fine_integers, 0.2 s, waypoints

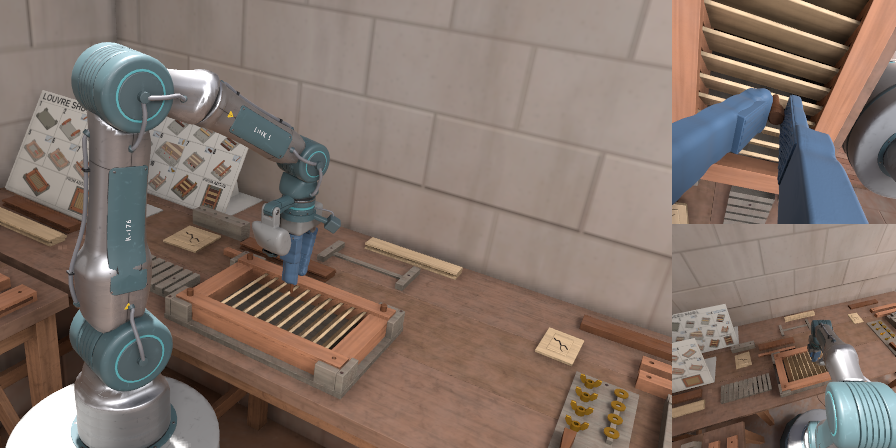R 326 -208 135, 0 1 -100, -94 34 0, 12. Base. Camera -753 -432 761, 90 12 -42, 18 -98 10
32633,-20821,13500,-18004,25640,98,1236,0,0,0

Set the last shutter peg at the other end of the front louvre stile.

28310,-24597,13588,-18083,25763,65,740,7,8,0
